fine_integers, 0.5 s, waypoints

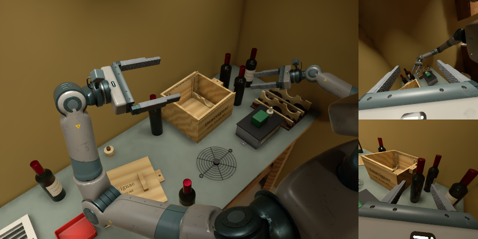R 714 -347 171, 67 65 -37, 70 -72 0, 86. L 512 208 528, 3 -99 -14, -96 1 -27, 128. Base. Camera -34 425 989, 61 -29 -73, -45 -90 -2
71361,-34662,17107,-21357,-8708,-14426,8576,51206,20780,52796,11770,-15199,13459,12800,0,0,0

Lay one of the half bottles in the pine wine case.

71182,-34573,14307,-19547,-7800,-16339,8576,51197,20776,52809,11770,-15193,13461,12800,25,19,-4
